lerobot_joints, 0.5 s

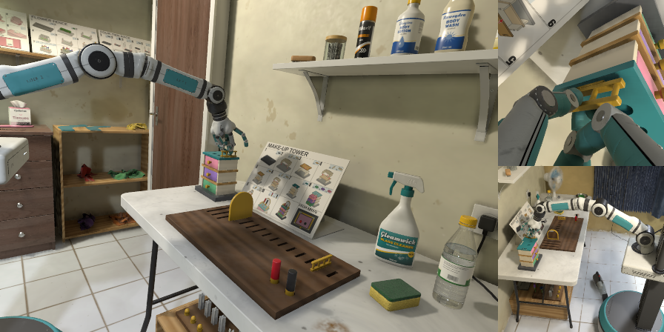R joints -5 56 47 8 53 -100, 880 95 959, 40 14 -90, -21 98 6, 8, tips 0 -11 147, -20 7 93, 7 10 148, -8 10 148, -76 -25 147. Torso joints 611. Base. Camera 359 -1027 1153, 48 85 -20, 88 -47 10
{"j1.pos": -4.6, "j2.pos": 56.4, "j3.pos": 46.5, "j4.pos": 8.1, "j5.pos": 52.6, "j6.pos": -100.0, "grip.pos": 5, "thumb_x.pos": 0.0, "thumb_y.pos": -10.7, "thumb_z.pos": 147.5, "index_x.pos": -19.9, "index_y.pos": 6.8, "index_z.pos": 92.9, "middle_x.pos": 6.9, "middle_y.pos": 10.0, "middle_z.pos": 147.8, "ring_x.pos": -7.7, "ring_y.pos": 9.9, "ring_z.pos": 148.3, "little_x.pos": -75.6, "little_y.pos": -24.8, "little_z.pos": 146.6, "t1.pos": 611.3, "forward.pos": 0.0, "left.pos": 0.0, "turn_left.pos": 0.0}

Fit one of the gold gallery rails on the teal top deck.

{"j1.pos": -4.6, "j2.pos": 56.4, "j3.pos": 47.1, "j4.pos": 8.2, "j5.pos": 52.0, "j6.pos": -100.1, "grip.pos": 0, "thumb_x.pos": 0.0, "thumb_y.pos": -6.8, "thumb_z.pos": 145.4, "index_x.pos": -20.0, "index_y.pos": 6.8, "index_z.pos": 93.5, "middle_x.pos": 4.8, "middle_y.pos": 6.7, "middle_z.pos": 145.9, "ring_x.pos": -5.8, "ring_y.pos": 7.0, "ring_z.pos": 146.9, "little_x.pos": -74.9, "little_y.pos": -24.0, "little_z.pos": 146.7, "t1.pos": 611.3, "forward.pos": 0.0, "left.pos": 0.0, "turn_left.pos": 0.0}
